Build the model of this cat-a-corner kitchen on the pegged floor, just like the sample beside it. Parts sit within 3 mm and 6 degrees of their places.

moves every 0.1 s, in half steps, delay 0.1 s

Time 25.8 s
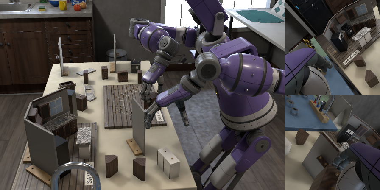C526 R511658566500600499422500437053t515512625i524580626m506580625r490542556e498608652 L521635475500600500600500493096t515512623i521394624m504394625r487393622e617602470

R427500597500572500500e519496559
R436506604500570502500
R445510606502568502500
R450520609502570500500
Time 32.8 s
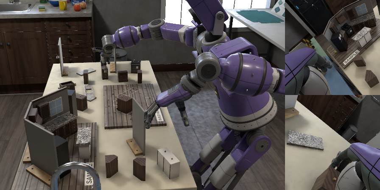C526 R446692727500600500478500598053t515512625i524582626m506578626r490540566e524622696 L521635475500600499600500493096t515512623i521394624m504394625r487393622e617602470

Rt500504500i500495500m500494500
Rt499500500i500494500m500499500
Ri500494500
Ri500494499m500500499
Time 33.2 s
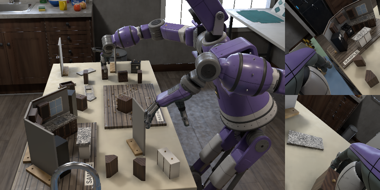C526 R446692727500600500478500598046t516514625i524576626m506574626r490540566e524622696 L521635475500600499600500493096t515512623i521394624m504394625r487393622e617602470

Rt500502499i500498499m500498499
Rt501511499i499496499m500494498r500500499
Rt502520497i499493499m500491498r500500497
Rt502524496i499489498m500489497
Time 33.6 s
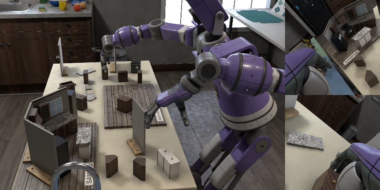C526 R446692727500600500478500598044t515514624i524573625m506573625r490540566e524622696 L521635475500600499600500493096t515512623i521394624m504394625r487393622e617602470

Ri499489498r500500497
R500494500i499488497m499488496r500500497
R500486500t502523495
R500474500r500501497e501482504
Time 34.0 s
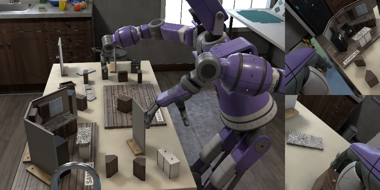C526 R446692727500600500478500598042t515516624i524572625m506572625r490540562e524622696 L521635475500600499600500493096t515512623i521394624m504394625r487393622e617602470

R500468500
R500470500500502498500r500501497
R500480500
R500490500
